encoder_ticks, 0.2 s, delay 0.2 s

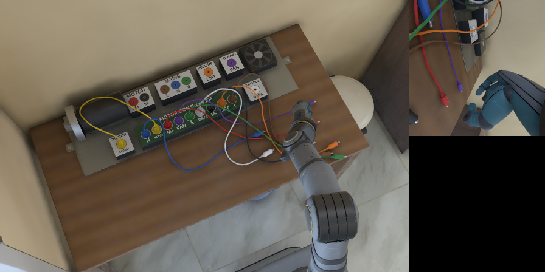R joints 12 21 -7 121 58 -23 -92, 487 -227 75, -2 -65 -76, 100 -8 3, 11, tips 15 23 91, 14 56 92, 5 36 62. Torso joints 493. Base. Camera 90 265 1424, 32 -13 -94, -41 -91 -1
2180,2284,1968,3428,2713,1789,1004,11,15,23,91,14,56,92,5,36,62,493,0,0,2048

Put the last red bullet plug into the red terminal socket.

2209,2336,1993,3415,2675,1755,1019,10,15,23,91,14,56,92,5,36,62,493,0,0,2048
